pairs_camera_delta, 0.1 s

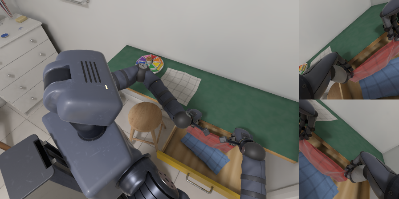R 403 205 812, 2 52 85, 39 -79 47, 0, tips 16 36 125, 21 50 125, 4 50 126, -13 47 122, -27 49 109. L 240 132 876, 14 58 80, -61 69 -39, 0, tips 15 -38 124, 21 -51 126, 4 -50 125, -13 -47 122, -28 -49 109. Base. Camera 1643, -5 -60 -80

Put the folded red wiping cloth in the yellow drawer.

R: position x=-6 y=+12 z=-2 rotation rx=+0.1 ry=-0.2 rz=+0.1 thumb thumb_x=+1 thumb_y=+14 thumb_z=-4 index index_x=-1 index_y=-6 index_z=-2 middle middle_x=+0 middle_y=-5 middle_z=-2 ring ring_x=+0 ring_y=+0 ring_z=+0 little little_x=+0 little_y=+0 little_z=+0 | L: position x=-5 y=+11 z=-1 rotation rx=+0.7 ry=+0.1 rz=-0.1 thumb thumb_x=+1 thumb_y=-11 thumb_z=-4 index index_x=+0 index_y=+6 index_z=-2 middle middle_x=+0 middle_y=+3 middle_z=-1 ring ring_x=+0 ring_y=+0 ring_z=+0 little little_x=+0 little_y=+0 little_z=+0 | base forward=+0 left=+0 turn_left=+0.0
